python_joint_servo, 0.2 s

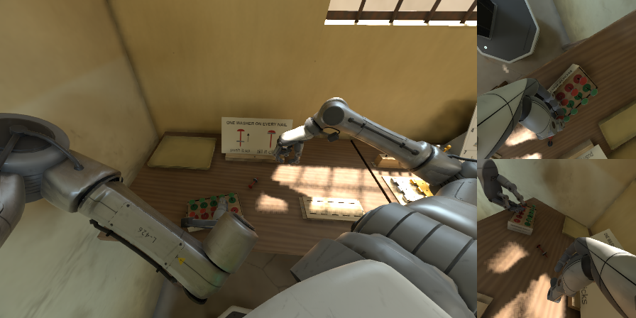R joints -18 72 23 125 99 -71 -21, 419 -468 918, -8 8 -99, 72 70 0, 5, tips 17 36 122, 19 66 124, 7 47 80, -11 44 71. L joints 99 4 -106 131 37 -86 -53, 400 -182 912, 84 -49 -25, 18 -19 97, 3, tips 17 -38 134, 25 -59 135, 7 -56 135, -11 -47 60. Torso joints 682. Base. Head -34 43. Camera 122 -51 1386, 60 -41 -68, -57 -82 0
right.servo_j([-0.310, 1.265, 0.407, 2.180, 1.720, -1.238, -0.361])
right.gripper.move(0.005)
right.move_thumb(0.017, 0.036, 0.122)
right.move_index(0.019, 0.066, 0.124)
right.move_middle(0.007, 0.047, 0.080)
right.move_ring(-0.011, 0.044, 0.071)
left.servo_j([1.733, 0.078, -1.857, 2.291, 0.651, -1.497, -0.921])
left.gripper.move(0.003)
left.move_thumb(0.017, -0.038, 0.134)
left.move_index(0.025, -0.059, 0.135)
left.move_middle(0.007, -0.056, 0.135)
left.move_ring(-0.011, -0.047, 0.060)
torso.move(0.682)
base.move(0.000, 0.000, 0.000)
head.move(-0.601, 0.750)

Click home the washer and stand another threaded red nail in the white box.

right.move_thumb(0.017, 0.035, 0.122)
right.move_middle(0.007, 0.047, 0.079)
right.move_ring(-0.011, 0.044, 0.072)
left.servo_j([1.734, 0.084, -1.845, 2.290, 0.672, -1.483, -0.933])
left.gripper.move(0.000)
left.move_thumb(0.016, -0.040, 0.133)
left.move_middle(0.007, -0.055, 0.134)
